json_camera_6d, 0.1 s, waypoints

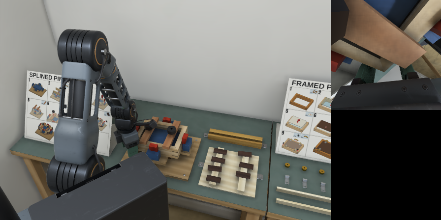R -136 146 1134, 5 79 61, 45 52 -72, 51. Base. Camera 882, -4 -79 -61
{"arm": {"position": [-0.136, 0.146, 1.134], "rotation": [0.890, -0.310, 0.335, 0.454, 0.522, -0.722], "gripper": 0.051}, "base": [0.000, 0.000, 0.000]}

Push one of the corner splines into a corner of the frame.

{"arm": {"position": [-0.132, 0.144, 1.135], "rotation": [0.894, -0.304, 0.328, 0.445, 0.532, -0.720], "gripper": 0.041}, "base": [0.000, 0.000, 0.000]}
